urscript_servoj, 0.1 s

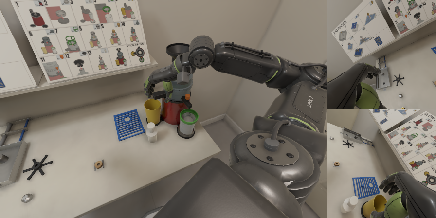R joints 71 89 -57 130 89 -59 14, 393 -286 274, 10 5 -99, 86 50 11, 54, tips 15 12 124, 21 81 125, 4 81 125, -13 82 122, -27 84 109. L joints 124 54 -83 118 91 -95 64, 414 193 423, 0 0 -100, -100 1 0, 96, tips 15 12 123, 21 -106 124, 4 -106 125, -13 -107 122, -28 -104 102. Torso joints 415. Base. Head -40 46. Camera 83 -53 606, 53 -45 -72, -64 -77 0
servoj([1.2400, 1.5538, -0.9863, 2.2722, 1.5560, -1.0321, 0.2389]) # right
rq_move(112) # right
set_thumb([0.015, 0.012, 0.124]) # right
set_index([0.021, 0.081, 0.125]) # right
set_middle([0.004, 0.081, 0.125]) # right
set_ring([-0.013, 0.082, 0.122]) # right
set_little([-0.027, 0.084, 0.109]) # right
servoj([2.1618, 0.9362, -1.4408, 2.0556, 1.5819, -1.6594, 1.1131]) # left
rq_move(0) # left
set_thumb([0.015, 0.012, 0.123]) # left
set_index([0.021, -0.106, 0.124]) # left
set_middle([0.004, -0.106, 0.125]) # left
set_ring([-0.013, -0.107, 0.122]) # left
set_little([-0.028, -0.104, 0.102]) # left
set_torso([0.415])
set_base([0.000, 0.000, 0.0000])
set_head([-0.6979, 0.7981])

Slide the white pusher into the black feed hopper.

servoj([1.1514, 1.4957, -1.0508, 2.2583, 1.4944, -0.9607, 0.1737]) # right
rq_move(113) # right
set_thumb([0.015, 0.013, 0.124]) # right
set_base([0.000, 0.000, 0.0001])
